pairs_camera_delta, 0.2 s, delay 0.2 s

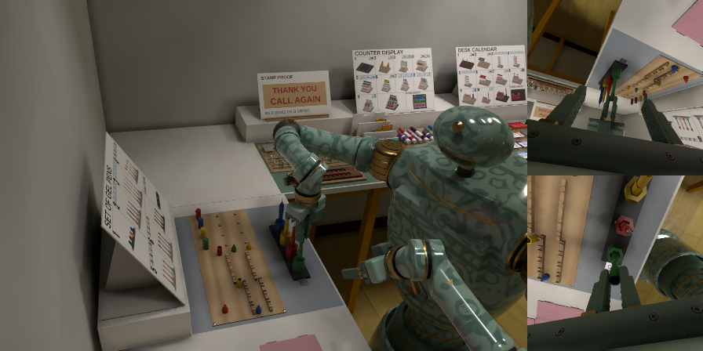R 107 165 1206, -5 85 53, 70 -35 63, 14. L 229 214 1015, -37 26 89, -88 22 -43, 80. Base. Camera 901, 5 -85 -53

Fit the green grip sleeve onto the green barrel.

R: position x=+0 y=+4 z=+2 grip=-4 | L: position x=+0 y=+0 z=+0 | base forward=+0 left=+0 turn_left=+0.0
